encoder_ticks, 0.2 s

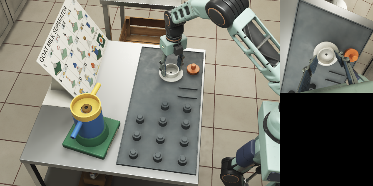R joints 22 47 -25 95 26 44 -4, 437 -342 900, 0 0 -100, -82 -58 0, 66. Torso joints 413. Base. Camera 391 713 2028, 11 -62 -78, -99 -16 -2
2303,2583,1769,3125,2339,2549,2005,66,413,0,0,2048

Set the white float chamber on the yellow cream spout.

2288,2554,1757,3126,2325,2576,2020,60,413,0,0,2048
